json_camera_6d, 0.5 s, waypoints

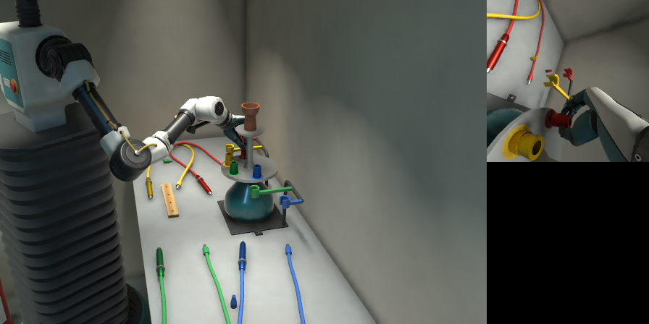R 4 -56 1673, 56 76 32, 9 -43 90, 18, tips 14 27 124, 24 60 125, 6 60 125, -10 43 56, -22 42 51. Base. Camera 922, 1 -90 -44
{"arm": {"position": [0.004, -0.056, 1.673], "rotation": [-0.822, 0.477, 0.311, 0.087, -0.435, 0.896], "gripper": 0.018, "thumb": [0.014, 0.027, 0.124], "index": [0.024, 0.060, 0.125], "middle": [0.006, 0.060, 0.125], "ring": [-0.010, 0.043, 0.056], "little": [-0.022, 0.042, 0.051]}, "base": [0.000, 0.000, 0.000]}

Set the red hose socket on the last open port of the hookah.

{"arm": {"position": [0.003, -0.048, 1.676], "rotation": [-0.820, 0.481, 0.311, 0.087, -0.432, 0.898], "gripper": 0.003, "thumb": [0.016, 0.047, 0.118], "index": [0.022, 0.053, 0.122], "middle": [0.006, 0.048, 0.120], "ring": [-0.011, 0.043, 0.056], "little": [-0.022, 0.042, 0.051]}, "base": [0.000, 0.000, 0.000]}
